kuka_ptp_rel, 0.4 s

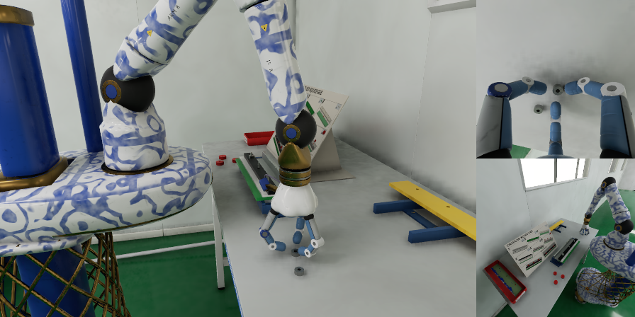R joints 32 40 0 125 0 15 -27, 369 -193 14, 0 0 -100, 100 -7 0, 32, tips 0 -24 133, 21 12 133, -21 12 133. Torso joints 576. Base. Camera 165 -772 406, 16 94 -30, 98 -18 -4

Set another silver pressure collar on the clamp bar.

PTP_REL {A1 -0.16, A2 1.65, A3 -0.01, A4 -0.68, A5 0.02, A6 -0.96, A7 0.14}
GRIP(31.6)
